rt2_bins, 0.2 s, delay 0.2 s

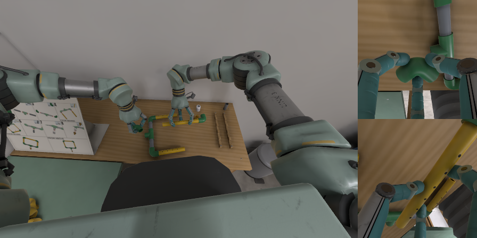R 488 -67 74, -33 -4 -94, -94 1 33, 56, tips 0 3 140, 42 31 147, -42 33 146. L 466 167 83, 0 0 -100, 33 -94 0, 27, tips 0 21 145, 18 -11 145, -20 -11 146. Base. Head -7 53. Camera 101 -8 602, 60 -7 -80, -12 -99 0

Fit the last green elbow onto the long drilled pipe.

0 128 128 128 128 128 128 180 128 128 128 128 128 128 128 128 128 128 125 129 128 128 157 233 128 128 128 128 128 128 128 128 128 128 128 128 128 128
